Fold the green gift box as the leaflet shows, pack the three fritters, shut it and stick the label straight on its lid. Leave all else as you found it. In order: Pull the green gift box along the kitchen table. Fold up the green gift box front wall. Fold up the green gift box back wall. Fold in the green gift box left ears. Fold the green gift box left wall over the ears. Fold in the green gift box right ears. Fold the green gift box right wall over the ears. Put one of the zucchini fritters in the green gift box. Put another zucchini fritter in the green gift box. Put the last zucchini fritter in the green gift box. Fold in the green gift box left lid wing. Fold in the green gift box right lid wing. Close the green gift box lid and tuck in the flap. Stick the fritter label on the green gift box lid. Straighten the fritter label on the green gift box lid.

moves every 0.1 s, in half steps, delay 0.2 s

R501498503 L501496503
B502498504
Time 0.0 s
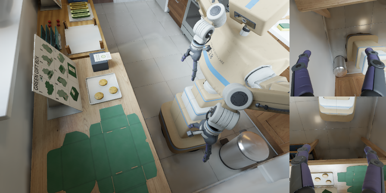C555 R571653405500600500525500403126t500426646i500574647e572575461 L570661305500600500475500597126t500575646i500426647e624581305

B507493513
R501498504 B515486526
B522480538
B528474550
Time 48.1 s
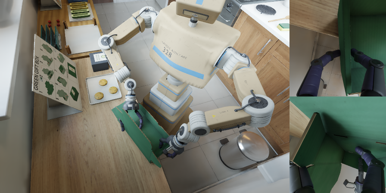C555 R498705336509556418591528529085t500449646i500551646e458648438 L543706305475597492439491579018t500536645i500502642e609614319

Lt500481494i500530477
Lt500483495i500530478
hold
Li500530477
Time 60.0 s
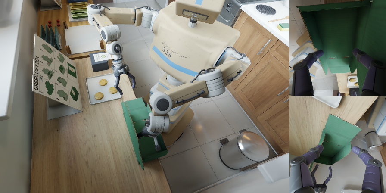C555 R489681384530585457575507566069t500457646i500542647e443618462 L519683319494598518405500469070t500544645i500457647e570607342

hold
hold
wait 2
L505498504500498500500 B500502499
L506498506 B500503498
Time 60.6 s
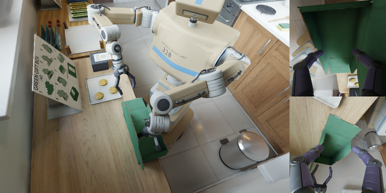C555 R489681384530585457575507566069t500457646i500542647e443618462 L520683319494598518405500469070t500544645i500457647e570606341

B500503497
L504498506500498500500 B500504496
L504498506 B501505495
L506500506500498500500 B501506494
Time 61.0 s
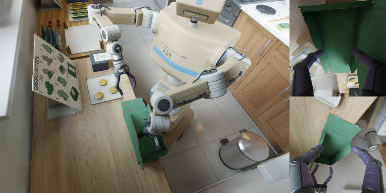C555 R489681384529585457575507566069t500457646i500542647e444618462 L520683319494598518405500469070t500544645i500457647e571606340

L504500506 B500507494
L506498508502496501500 B500508493
L506496508 B500509492
L506498508500496500500 B500510491
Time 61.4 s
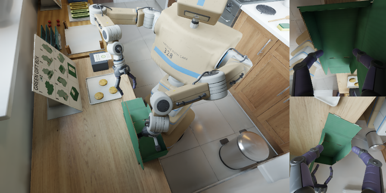C555 R490681384529585457576507565069t500457646i500542647e446618462 L519683318494598518405500469070t500544645i500457647e572606338

L505498510 B500510491
L506498508499496502500 B500510491
L505498510499496502500 B500511490
L505498510500496500500 B500512489
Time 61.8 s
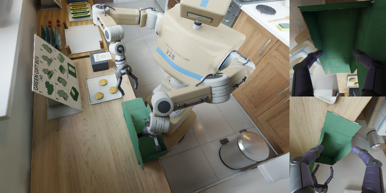C555 R492681383527585456578507562069t500457646i500542647e450618463 L520683319494598518405500469070t500544645i500457647e573605335

L505498510500494500500 B500513488
L504498512500494500500 B501514488
L505498510500496500500 B501514487
L505500510500496500500 B500514487
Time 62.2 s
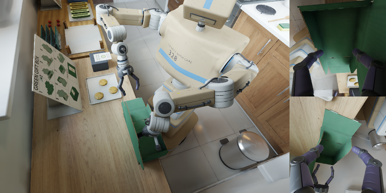C555 R494681382526585455580507560069t500457646i500542647e455618463 L520683319494598518405500468070t500544645i500457647e575605330

L504498514500494500500 B500515486
L506498513502494501500 B500515486
L505498510502494501500 B500516486
L505498510500494500500 B501517486
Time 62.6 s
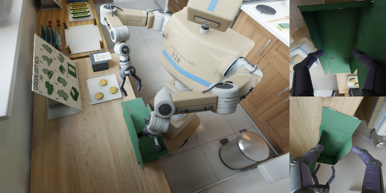C555 R496681381524585454582507557069t500457646i500542647e460618464 L520683319494598518405500469070t500544645i500457647e577605324

L504498512500494500500 B501517485
L504498512500494500500 B500516485
L504496514500494500500 B500517485
L506498513500494500500 B501517485
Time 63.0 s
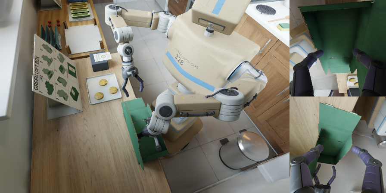C555 R499681380522585453585507553069t500457646i500542647e467618464 L520683319494598518405500468070t500544645i500457647e578605318

L505498510500494500500 B501517484
L502498511500494500500 B500517484
L504498512500494500500 B500517485
L506498513500494500500 B500517485
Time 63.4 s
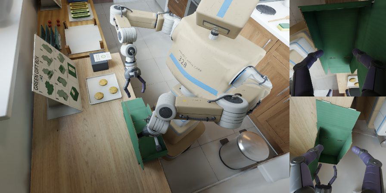C555 R502681378520585452587507549069t500457646i500542647e474618464 L520683319494598518405500469070t500544645i500457647e579605311

L502498511500494500500 B501517484
L502498511502494501500 B501517484
L504498512502494501500 B500517485
L504498512499494502500 B500517485
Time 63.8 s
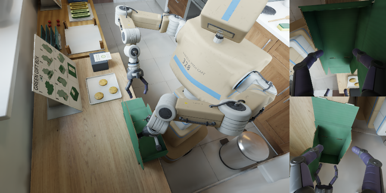C555 R505681377517585451589507545069t500457646i500542647e480618464 L520683319494598518405500469070t500544645i500457647e578605306

L505498510499494502500 B500516486
L502498511500494500500 B500516486
L502498511500496500500 B501515486
L505498510500496500500 B501515486
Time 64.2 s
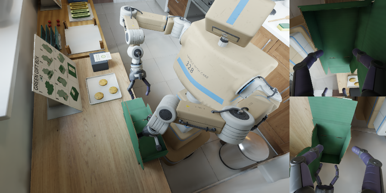C555 R507681375515585450591507540069t500457646i500542647e487618463 L520683319493598518405499468070t500544645i500457647e578605299

L503498509500494500500 B500515487
L503496509500494500500 B500514487
L505496510500496500500 B500514487
L503498509500496500500 B500514488
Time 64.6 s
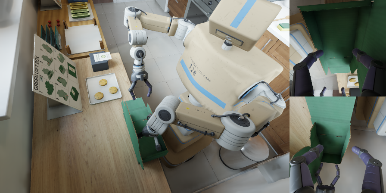C555 R509681374513585450593507537069t500457646i500542647e493618462 L520683319494598518405500469070t500544645i500457647e577606295

L504498508500496500500 B501513489
L504498506500496500500 B501512489
L504498508500496500500 B500511490
L504498508500496500500 B500510490
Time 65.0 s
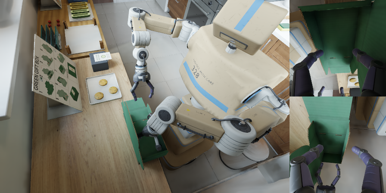C555 R512681372511585449594507533069t500457646i500542647e498618461 L520683319494598518405500469070t500544645i500457647e576606291

L504496508500496500500 B500510491
L503498505502496501500 B500509492
L503498503 B500508492
L503498505500498500500 B500508493
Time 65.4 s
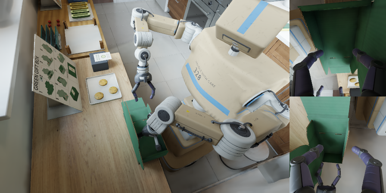C555 R513681371510585449595507530069t500457646i500542647e503618460 L520683319494598518405500469070t500544645i500457647e575606288

L504496506 B500507494
L505496504500498500500 B500506495
L503498503500496500500 B500505496
B500504496
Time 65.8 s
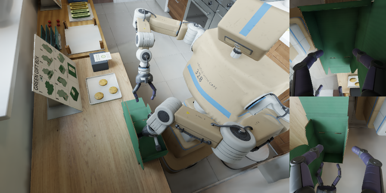C555 R514681370509585449596507528069t500457646i500542647e506618460 L520683319494598518405500470070t500544645i500457647e574606286

L504498501 B500503497
B500502498
hold
L502498501
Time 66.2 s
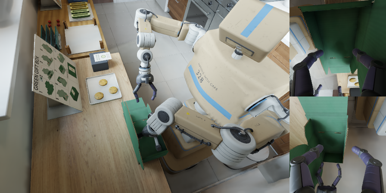C555 R515681369508585449596507527069t500457646i500542647e507618459 L520683319494598518405500469070t500544645i500457647e574606285

hold
hold
hold
R471516499506498502500 L497532501500498500500e494512504
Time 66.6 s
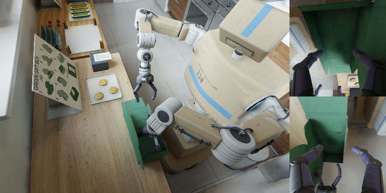C555 R515681369508585449596507527069t500457646i500542647e507618459 L520683319494598518405500469070t500544645i500457647e573606285

R437534498509496505500 L493568502e487532508
R427536492509498505500 L489580501502498501500
R432530488507498504500 L491574501501496503500
R434526484505500504500 L496564501t500500501
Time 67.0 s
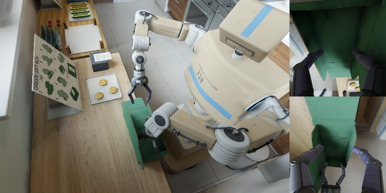C555 R506686369508588452595507529069t500457646i500542647e507620457 L518693319494598518405501468070t500544645i500457647e572610286

R439524480 L499552502
R458530475 L502540501
R479534474 L502528501
R506534475 L504514501
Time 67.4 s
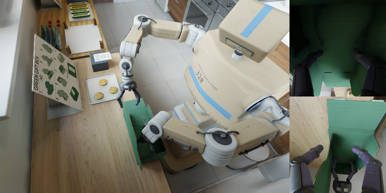C555 R492693365507589455595507530069t500457646i500542647e506622448 L517707319494598519406500467070t500544646i500457647e570619287

R531528477498502499500 L504512499
R544514483493514496500
R547500493489526490500
R547494493485530489500 Li500500502
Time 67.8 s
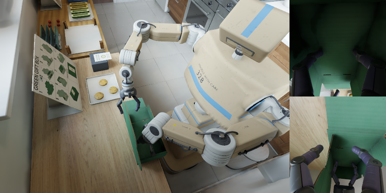C555 R494700360507589454596507528069t500457646i500542647e506626443 L517708319493598519406500467070t500544646i500457646e570621287

R545492486485530489500
R543492479485530489500
R543490472484528490500e503518505
R541490465484526490500 Li500500502
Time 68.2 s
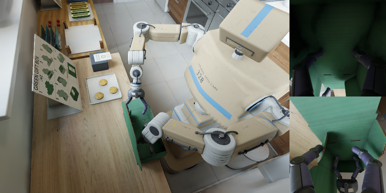C555 R504699357502583444600501505071t500456646i500542647e506632450 L517708319493598519406500467070t500544646i500457646e570621287

R537490460485524493500
R529492451489514501500
R522496446492500510500
R508500452498486518500t500502500i500502500 Lt500500499i500500502
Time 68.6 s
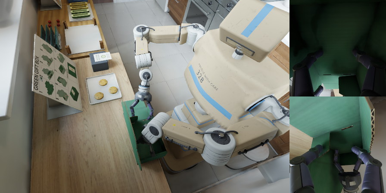C555 R511697349495576435599494485070t500455646i500542647e506637449 L517708319494598519406500467070t500544646i500457646e570621287

R497502459502478524500
R486504466502474524500
R485498476502474524500t500501499
R505464497501484515500
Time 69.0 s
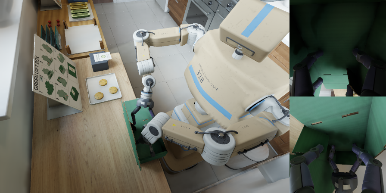C555 R512698339492575434600508496069t500457646i500543647e507638439 L517708319494598519406501467070t500544645i500457646e569621288

R525430519503494505500 Lt500499501
R525434538509490497500t500499500 Li500499502
R514456551517484493500t500498501
R505474561522480491500
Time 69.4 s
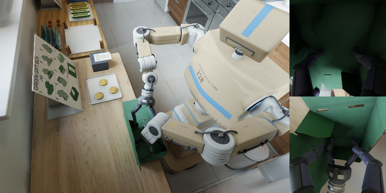C555 R514689340493575435598516508069t500458645i500543647e506632438 L517708319494598519406501467070t500544646i500457646e569621288

R500484568527478490500e500454519
R498486569527476488500
R497488565527478490500
R499492540517486493500
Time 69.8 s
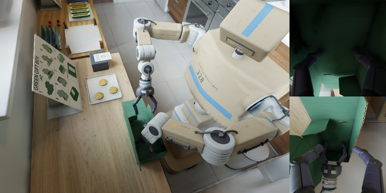C555 R515684354507585448597507525071t500456646i500543647e506622443 L517708319494598519406501467070t500543646i500457647e569621288

hold
hold
hold
hold
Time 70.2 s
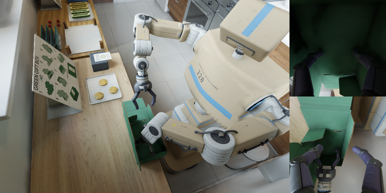C555 R514683361515589457594500533071t500456646i500543647e506618445 L517708319494598519406501467070t500543646i500457647e569621288

hold
R502500501
hold
Li500499501
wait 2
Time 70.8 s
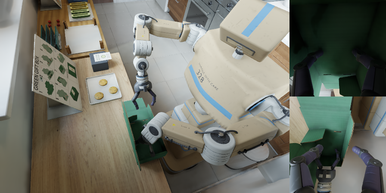C555 R514684361515589457594500533071t500456646i500543647e506618444 L517708319494598519406501467070t500543646i500457647e569621288

R518504527502502501500
R531516551502504501500
R525540540 Lt500501500
R506558513
R489556494
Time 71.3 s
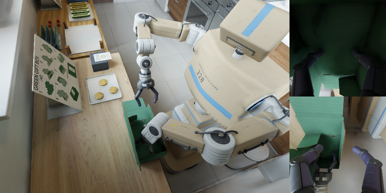C555 R518687368513589457595501532071t500456646i500543647e506619450 L517708319494598519406501467070t500543646i500457646e569621288

R477542488498500499500
R463520483494500498500
R453504478490502499500
R454494468484504499500
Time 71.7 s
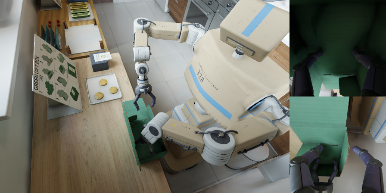C555 R515698367515589457595500532071t500456646i500543647e506627450 L517708319494598519406501467070t500543646i500457646e569621288

R460492461478504501500i500498500 Li500499502
R470490452478504501500
R484490446482504498500 Lt500501501
R499492441489500494500i500496500
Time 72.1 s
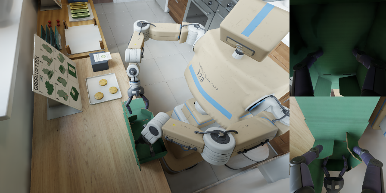C555 R505697359515583446595503530073t500456646i500545647e506630450 L517708319494598519406501467070t500543646i500457646e569621288

R513496441496494492500
R529498446499492489500t500501500
R539500452502490488500t500504500i500493500
R541500465503492492500i500495500
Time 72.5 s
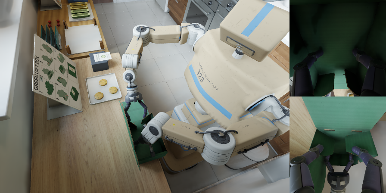C555 R505696347520578441595500532069t500457646i500542647e506632442 L517708319494598519406501466070t500544646i500457647e569621288

R539492479t500501500i500498500 Li500498501
R523458493t500499500i500502500 Lt500501500
R504426508t500498500i500503500e496454511
R499438542499504502500t500498500i500503500
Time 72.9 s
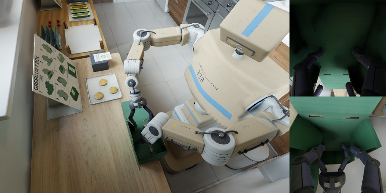C555 R513695340527578443593494536060t500461646i500537647e507633433 L517708319494598519406500466070t500543646i500457647e569621288

R504468575497504503500t500497500i500505500 Lt500501500
R507490593494504504500i500504500
R508500602494506504500
R509502604494506504500 Lt500501500
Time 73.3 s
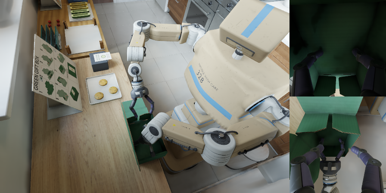C555 R513684352523577441594498534067t500458646i500541647e506627444 L517708319494598519406500466070t500543646i500457646e569621288

R508502608494506504500
R508502608494504504500
R510502596494504504500
R507502559
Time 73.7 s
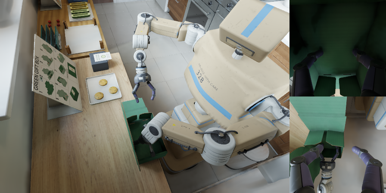C555 R514685375516575436596503528069t500457646i500543647e510630470 L517708319494598519406501466070t500544646i500457646e569621288

R502500518500500500500
hold
hold
R506524532497504503500t500505500i500495500
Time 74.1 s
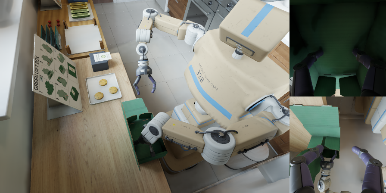C555 R515685385514574434596506527070t500457646i500543647e518630485 L517708319494598519406501467070t500544646i500457646e569621288

R511552563492506506500t500507499i500490499
R511564567490506505500t500504500i500496500 Li500498502
R507568553492506504500t500509499i500488499
R504578533497504503500t500499500i500502500
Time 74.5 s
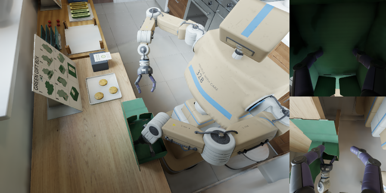C555 R516693394510572431597509524058t500462646i500537646e524633492 L517708319494598519406501466070t500544646i500457646e569621288

R502584513
R503570497e490524486
R506548487e487520483 Lt500499500
R508540484e487522481 Li500497501
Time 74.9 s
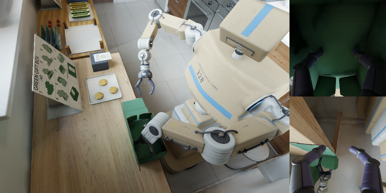C555 R517711400508570429597511522058t500462646i500536646e529638498 L517708319494598519406501467070t500544646i500457647e569621288

R510536482e487522481
R513514467
R515488455
R508456465500500500500
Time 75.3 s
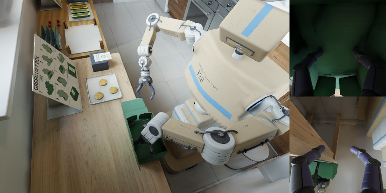C555 R518720396508570429597511522060t500462646i500538646e527643494 L517708319494598519406501467070t500543646i500457646e569621288

R498434480501498498500 Li500497502
R494424485501496496500
R496424482502494494500
R500426475503492492500
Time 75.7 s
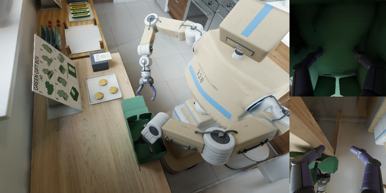C555 R519709389509570429597510522060t500462646i500538646e524642490 L517708319494598519406501467070t500543646i500457646e569621288

R505428468503492492500t500499501
R507432460503492492500
R510438453503492497500e467472453 Lt500500501
R511446449504492501500e467472447
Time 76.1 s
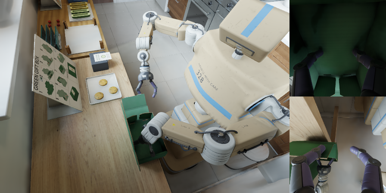C555 R519694384516570431596505527060t500462646i500538646e519636486 L517708319494598519406501467070t500543646i500457647e569621288

R509456448504488508500t500499500e468474439
R503468454506480515500
R499474458506474519500 Lt500501500i500497501
R499482464508472520500
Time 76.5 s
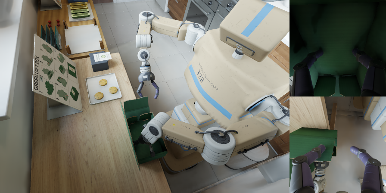C555 R521684373519573434593506535060t500462647i500538646e512630475 L516708319494598519406501467070t500543647i500457647e569621288

R499488470509470522500
R500492475509472522500t500499499
R499494477509472522500
R499496477509470522500
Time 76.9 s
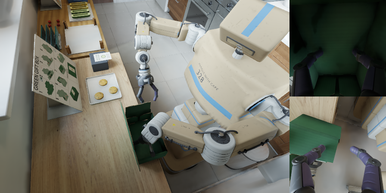C555 R520681366521580444582517555060t500462646i500538646e508624462 L516708319494598519406501466070t500543646i500457647e569621288

R498496476509472522500 Lt500501499
R497498478509472524500
R496498480509472522500
R496498480509472522500t500498501 Lt500501500
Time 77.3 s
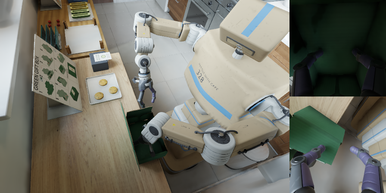C555 R519681362518587454564525573060t500462645i500538646e506618449 L517708319494598519406501467070t500543646i500457646e569621288

R498500480508472522500t500498501
R498500480508472522500
R496502480509472522500 Lt500500501
R496504480509470522500t500496501
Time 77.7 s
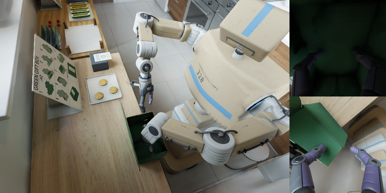C555 R517682358513592464542528586059t500463646i500538646e507613438 L517708319494598519406501467070t500544645i500457646e569621288

R496506480509470524500
R496508480509472524500
R496510482509472522500t500496500
R495512484508472522500
